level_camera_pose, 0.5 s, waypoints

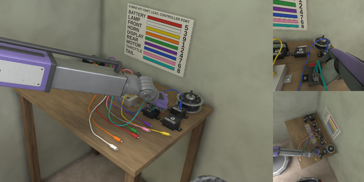R 131 614 1002, -19 86 48, 94 2 33, 5, tips 16 30 122, 16 65 123, 6 35 83, -9 31 76, -17 31 65. Base. Camera 663, 4 48 88, 100 -9 0
R533653500481586548594502533005t500500500i500500500m500500500r500500500l500500500 B500500500

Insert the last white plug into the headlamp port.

R534652497481586548594502533006t499499500i499501500m500501504r500500501l500501505
